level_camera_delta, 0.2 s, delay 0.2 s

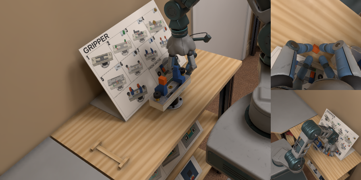R 96 672 898, 4 100 -4, -82 1 -57, 30, tips 0 -25 157, 25 0 157, 0 25 157, -25 0 157. Base. Camera 722, -9 64 77, 99 14 0

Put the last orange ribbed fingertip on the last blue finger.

R500511500500498500501t500500500i500500500m500501500r500500500 B500500500
